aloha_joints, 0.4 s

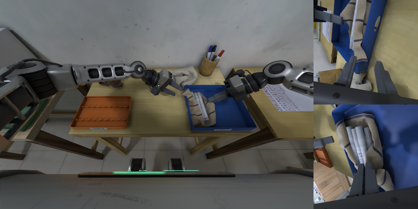R joints 60 76 -78 104 124 -60 11, 387 -246 65, 0 69 -72, 0 -72 -69, 2. L joints 72 24 -94 89 -68 32 -138, 444 -94 61, 0 -82 -57, 0 57 -82, 36. Torso joints 330. Base. Head 0 56. Camera 111 0 441, 56 0 -83, 0 -100 0
[1.254, 0.424, -1.645, 1.545, -1.180, 0.550, -2.415, 0.33, 1.052, 1.321, -1.361, 1.808, 2.158, -1.039, 0.187, 0.01, 0.330, 0.000, 0.000, 0.000, -0.001, 0.980]

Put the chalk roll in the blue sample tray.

[1.208, 0.360, -1.622, 1.439, -1.163, 0.566, -2.481, 0.33, 1.052, 1.321, -1.361, 1.807, 2.159, -1.039, 0.186, 0.03, 0.330, 0.000, 0.000, 0.000, -0.003, 0.978]
